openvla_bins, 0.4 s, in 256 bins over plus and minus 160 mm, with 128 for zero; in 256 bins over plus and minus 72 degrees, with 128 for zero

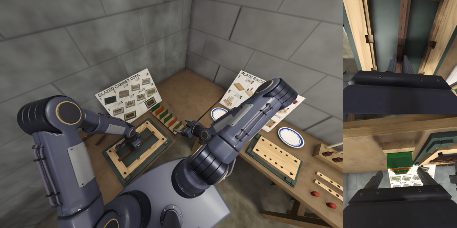R 70 80 783, -58 -13 80, -71 58 -41, 98. L -227 208 767, 1 58 82, -70 -58 41, 17. Base. Camera 768, 0 -58 -81

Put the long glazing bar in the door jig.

128 128 128 128 128 128 227 129 132 134 128 128 128 23 128 128 128
